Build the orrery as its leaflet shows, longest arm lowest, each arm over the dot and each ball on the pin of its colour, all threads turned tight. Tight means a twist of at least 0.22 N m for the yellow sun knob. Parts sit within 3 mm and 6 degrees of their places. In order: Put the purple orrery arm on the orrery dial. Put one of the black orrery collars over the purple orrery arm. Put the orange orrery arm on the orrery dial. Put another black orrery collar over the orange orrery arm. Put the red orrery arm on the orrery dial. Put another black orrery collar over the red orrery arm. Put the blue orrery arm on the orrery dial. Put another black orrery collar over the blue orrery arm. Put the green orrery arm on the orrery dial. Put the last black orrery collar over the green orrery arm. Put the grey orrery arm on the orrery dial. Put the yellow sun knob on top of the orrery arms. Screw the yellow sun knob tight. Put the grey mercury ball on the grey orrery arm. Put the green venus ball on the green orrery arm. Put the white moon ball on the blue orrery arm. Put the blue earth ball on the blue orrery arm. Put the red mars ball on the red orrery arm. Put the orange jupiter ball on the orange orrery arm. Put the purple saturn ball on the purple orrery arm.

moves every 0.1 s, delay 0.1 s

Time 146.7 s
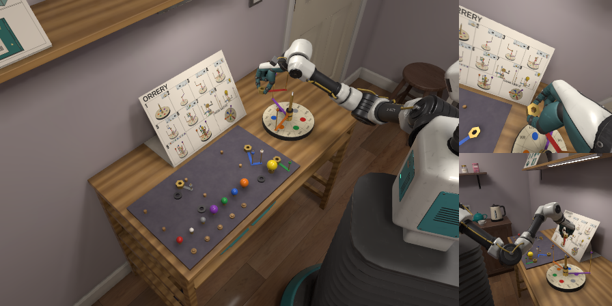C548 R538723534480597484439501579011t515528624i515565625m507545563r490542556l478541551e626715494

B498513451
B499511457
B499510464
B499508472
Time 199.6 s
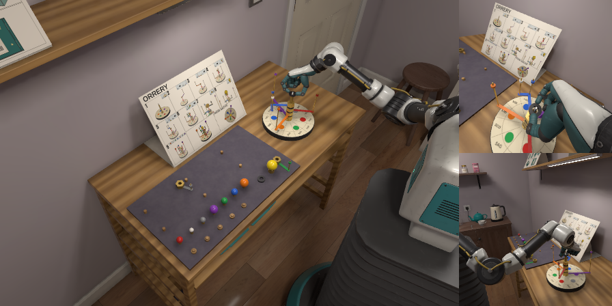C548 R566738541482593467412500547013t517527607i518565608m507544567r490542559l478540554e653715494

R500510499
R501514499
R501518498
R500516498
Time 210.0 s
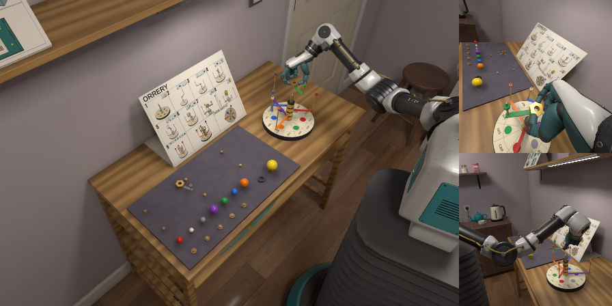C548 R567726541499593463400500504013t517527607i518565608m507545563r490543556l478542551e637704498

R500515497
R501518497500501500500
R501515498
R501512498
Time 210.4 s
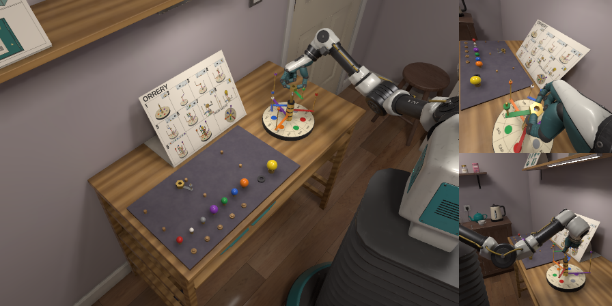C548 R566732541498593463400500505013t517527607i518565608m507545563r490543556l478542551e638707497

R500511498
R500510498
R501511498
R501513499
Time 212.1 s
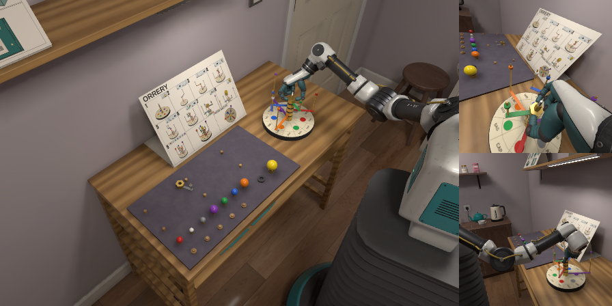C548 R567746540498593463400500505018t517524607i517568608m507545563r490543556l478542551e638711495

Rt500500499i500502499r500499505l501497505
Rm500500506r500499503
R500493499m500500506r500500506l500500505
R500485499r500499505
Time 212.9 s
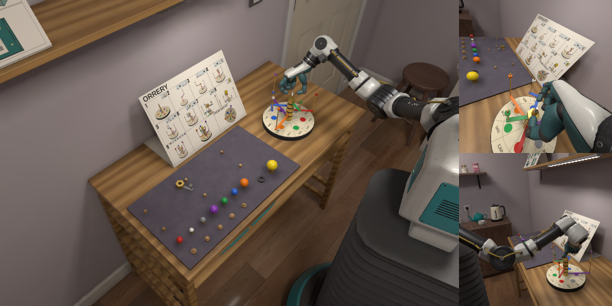C548 R566736541498593463400500506020t517523606i517571607m507543574r490540566l478539559e638709496

R501485495500511500500
R501490495500515500500l501500500
R500491494500518500500
R500492492500519501500
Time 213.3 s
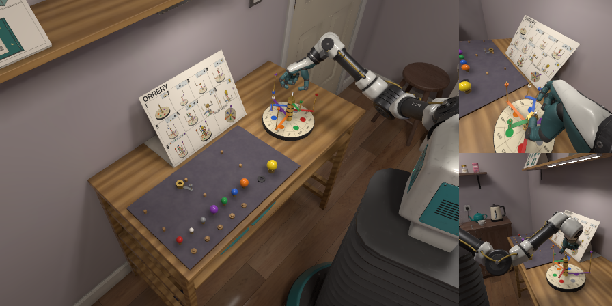C548 R566731539491593464403500524023t517521606i517573607m507543574r490540566l479539560e645710496

R500491492500520501500
R500492492500520500500
R500491493500520500500
R500492493500519500500
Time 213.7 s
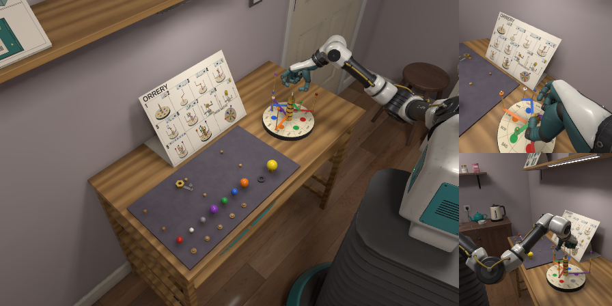C548 R566728537481593468413500550023t517521606i517573607m507543574r490540566l479539560e655713495

R500492493500520500500
R500492493500520500500
R500492492500520500500
R500492492500519500500
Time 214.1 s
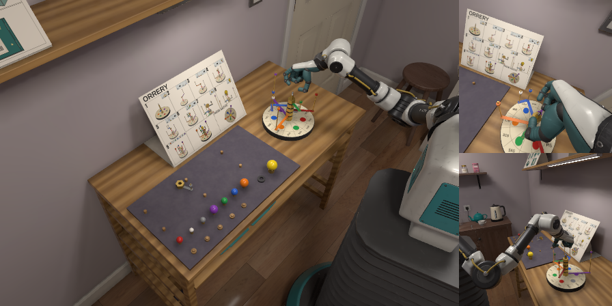C548 R566726535473593475430499572023t517521606i517573607m507543574r490540566l479539560e658716493

R500492492500519500500
R499492493500520500500
R499492493500520500500
R499492492500520499500
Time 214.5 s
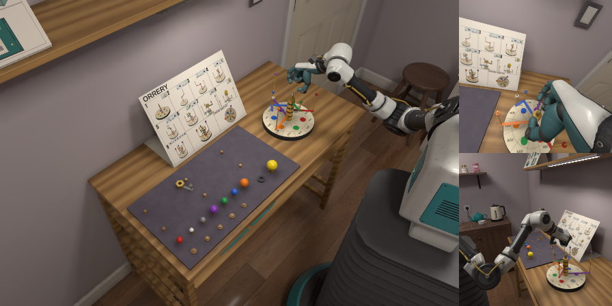C548 R565723533466593483453499588023t517521606i517573607m507543574r490540566l479539560e654722488

R499491492500519499500
R499491492500519500500
R499492492500519500500
R499492492500520499500
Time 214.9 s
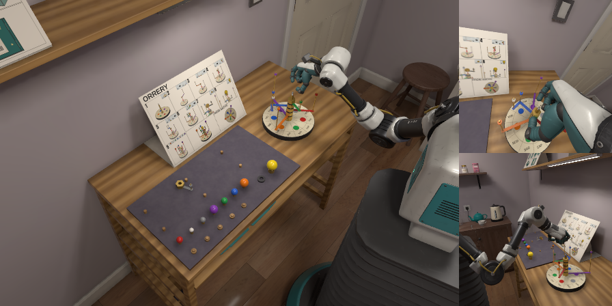C548 R565720531463593492479500598023t517521606i517573607m507543574r490540566l479539560e642729480

R498492492500520499500
R498492492500520499500
R499492492500518499500
R499492493500516499500
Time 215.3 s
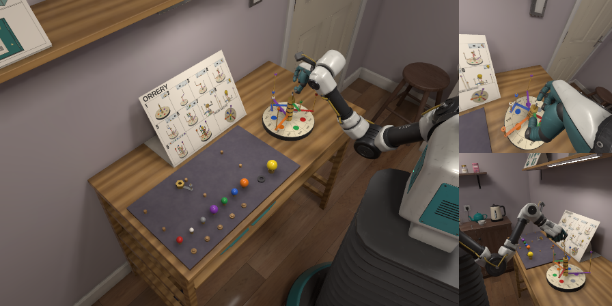C548 R564717528462593503507500600023t517521606i517573607m507543574r490540566l479539560e626731470

R499494495500514499500
R499495496500510500500
R500497497500506500500
hold
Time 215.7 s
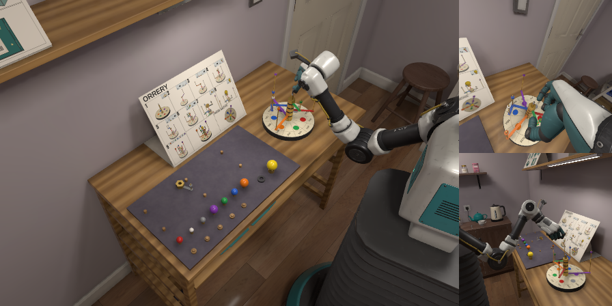C548 R564716527464593509524500597023t517521606i517573607m507543574r490540566l479539560e617730464

hold
hold
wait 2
B501504498
B502511494
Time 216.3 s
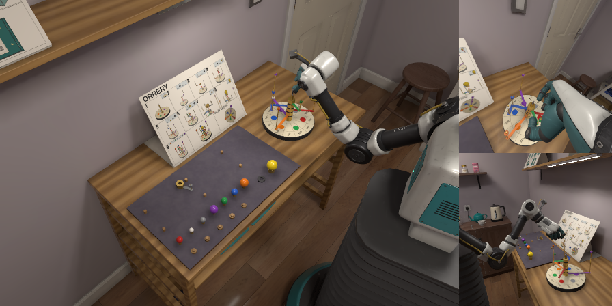C548 R564716527464593509525500597023t517521606i517573607m507543574r490540566l479539560e616730463

B503519489
B504526485
B505533482
B506540478
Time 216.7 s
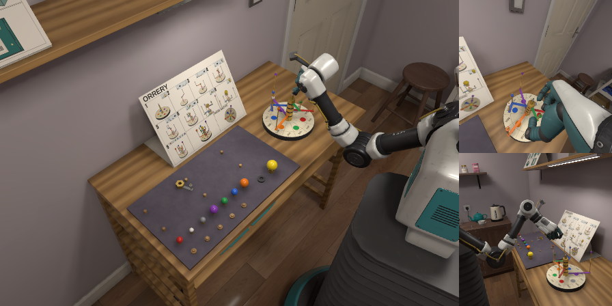C548 R564716523464593510528500596023t517521606i517573607m507543574r490540566l479539560e613730457

B508547474
R500498498 B509552471
B510557468
B511561466
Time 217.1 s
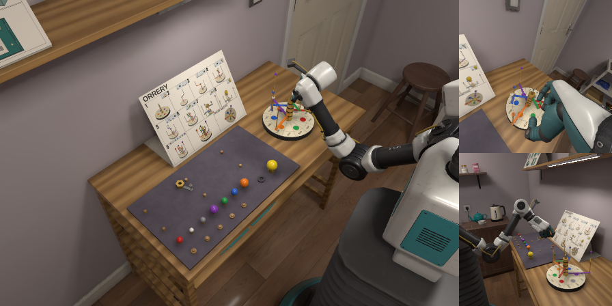C548 R562716512465593513535500594023t517521606i517573607m507543574r490540566l479539560e607730443

B512564465
B512566463
B512569461
B513570461
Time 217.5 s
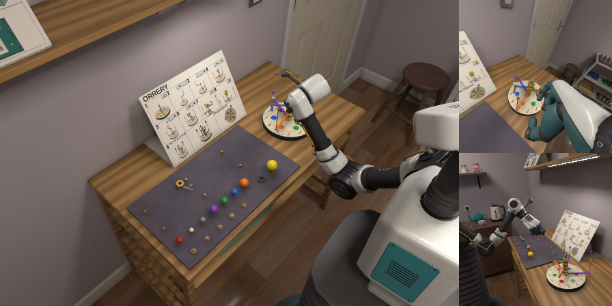C548 R558716498467593517545500589023t517521606i517573607m507543574r490540566l479539560e595730424

B513569462
B512568462
B512567463
B511563465
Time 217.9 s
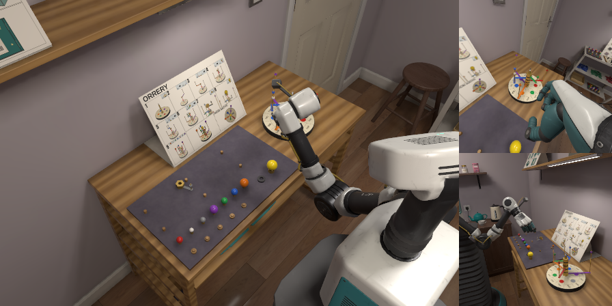C548 R552716482469593520556500583023t517521606i517573607m507543574r490540566l479539560e581730405

B511560466
B510556469
B509552471
B508545475
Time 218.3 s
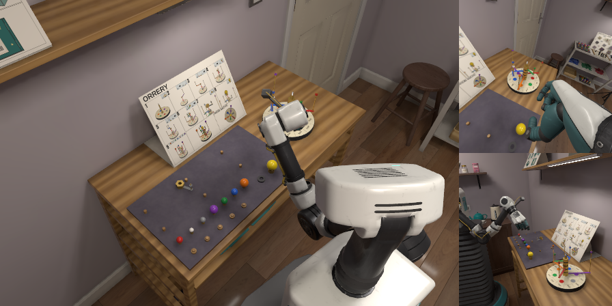C548 R546716470471593524564500577023t517521606i517573607m507543574r490540566l479539560e566730390

B507540478
B505533482
B504526485
R501498499 B503519489
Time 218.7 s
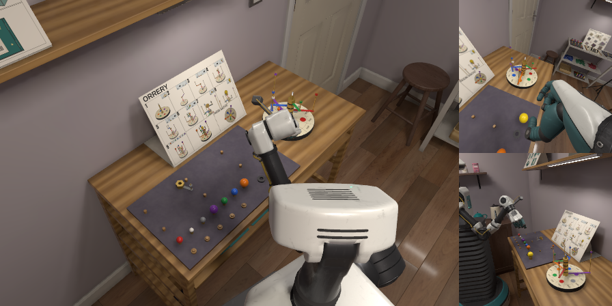C548 R540716462473593525569500572023t517521606i517573607m507543574r490540566l479539560e555730381

B502511494
hold
hold
hold
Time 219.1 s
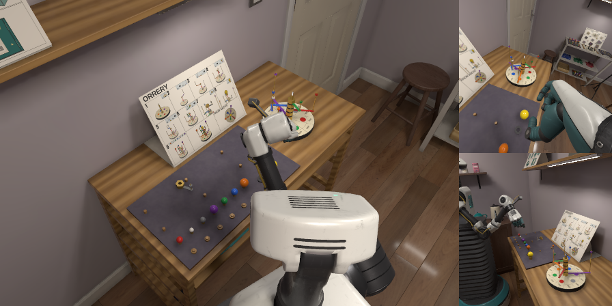C548 R538715459474593526571500571023t517521606i517573607m507543574r490540566l479539560e552730378

hold
hold
hold
hold
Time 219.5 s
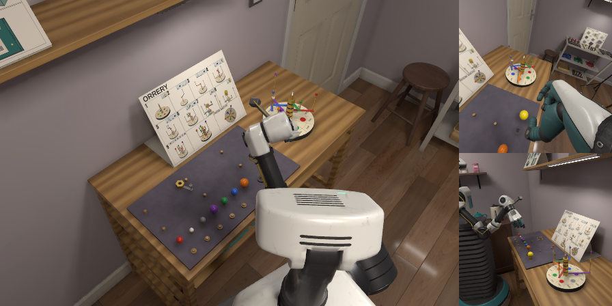C548 R539716460473593526571500571023t517521606i517573607m507543574r490540566l479539560e551730378

hold
R499505498500503500500
R498513496500507500500
R496524495500511500500
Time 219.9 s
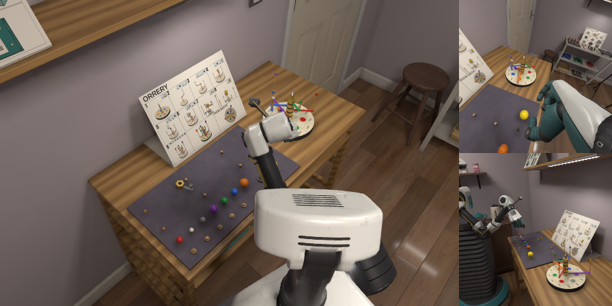C548 R539716460474593526572500570023t517521606i517573607m507543574r490540566l479539560e551730378

R495531494500515500500
R495538494501518500500
R495542493501519500500
R495543493500519500500
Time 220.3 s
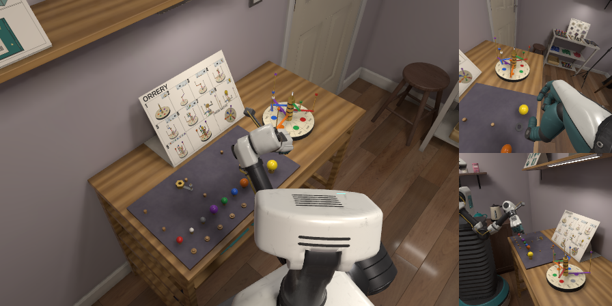C548 R537729458479593531584500554023t517521606i517573607m507543574r490540566l479539560e547734370

R495543494500520500500
R494544494500520499500
R494543494500520499500
R495538494500518500500
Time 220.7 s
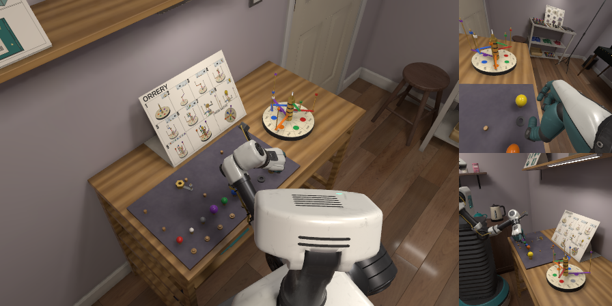C548 R536748456489593536596500529023t517521606i517573607m507543574r490540566l479539560e542737364

R496532495501516500500
R497524496501512500500
R498515497500508500500
R499506498
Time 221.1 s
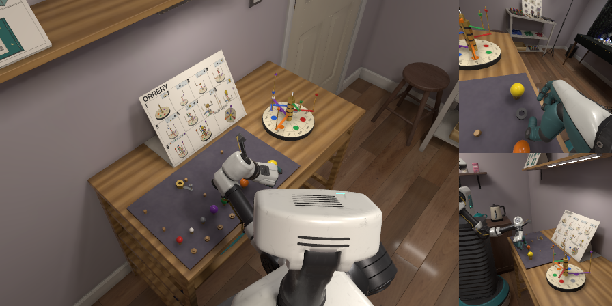C548 R534762455498593538600499507023t517521606i517573607m507543574r490540566l479539560e539736362

R499501498
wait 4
R500498499
R500498500
hold
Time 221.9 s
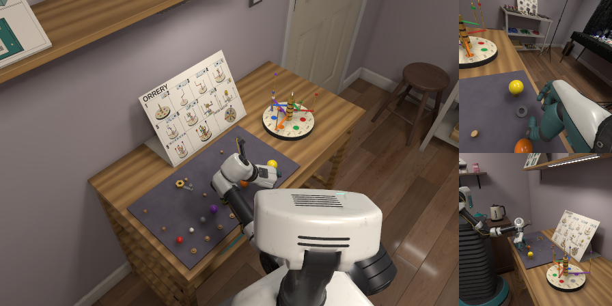C548 R534764454499593537600500504023t517521606i517573607m507543574r490540566l479539560e539736363

hold
hold
R500502503
R499507509
R499511514
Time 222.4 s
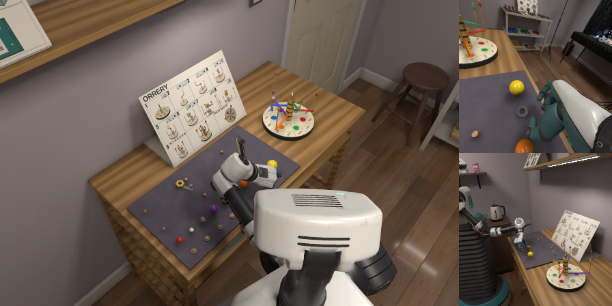C548 R534765455499593537600500504023t517521606i517573607m507543574r490540566l479539560e539736363

R499514515
R500513511
R500512506
R499510502
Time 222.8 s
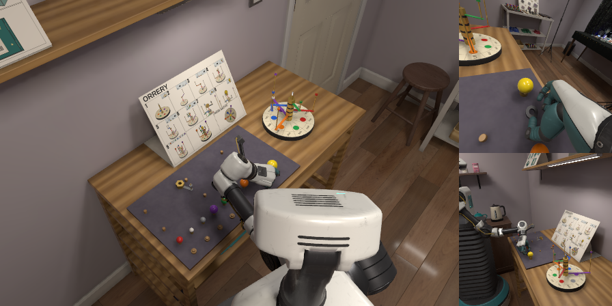C548 R534771461499593537600500504023t517521606i517573607m507543574r490540566l479539560e539733368

R499509500
hold
R500500499
hold
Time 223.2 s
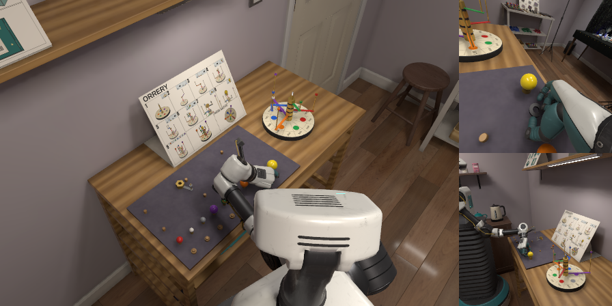C548 R534774462499593537600500504023t517521606i517573607m507543574r490540566l479539560e539733369

Rt500505500i500495500
hold
Ri500495500
Ri500495500
Rt500501500i500495500
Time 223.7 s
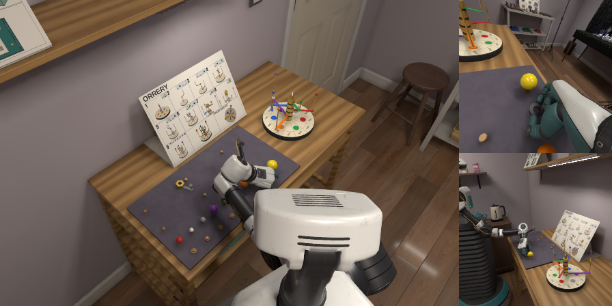C548 R534775462499593537600500504016t517525606i517569607m507543574r490540566l479539560e539733369

Rt500497500i501495500
Rt500499500i500499500
Rt500503499i500498499m500500499r500500498l500500499
Rm500500497r500500497l500500497
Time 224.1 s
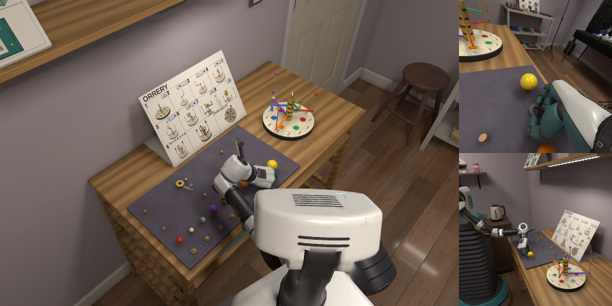C548 R534774462499593537600500504015t517524606i518564608m507543574r490540566l479539560e539733369

Rt501505499i501496498
Ri501494498m500500497r500500497l501500497
Rt500505498m500500497r500500497
Ri501492497m500500497l501501498
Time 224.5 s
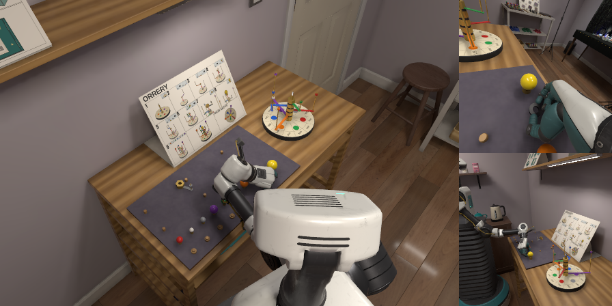C548 R534774462499593537600500504013t517526607i518565608m507544571r490540563l479539557e539733369

Rm500500497r500500497l500500498
R500499499500501500500t500505498m500500497l500500498
Ri501493497m500500497r500500497l500500498
hold
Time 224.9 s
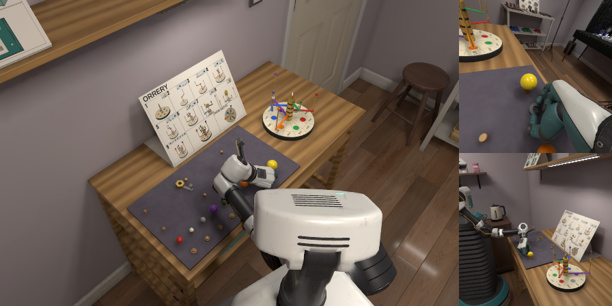C548 R534774462499593537600500504013t517526607i517565608m507544567r490540560l479540554e539733369

R500498499m500501497r499501498l500501498
R500490499
R500479500
R504466502501498500500i501492497r500501499l500501499
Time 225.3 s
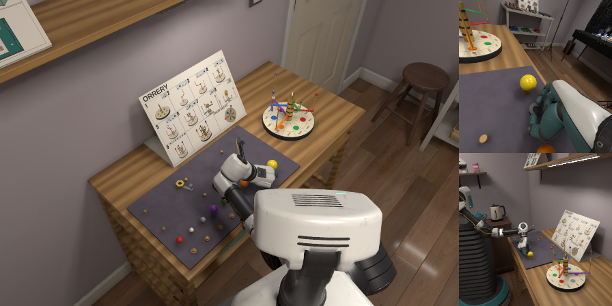C548 R534772462499593537600500503014t517526607i517565608m507545563r490541557l479541552e539733369

R509456505501496500500
R520453511500493500500
R529454517500490500500i501493497r500502499
R536458522500487500500
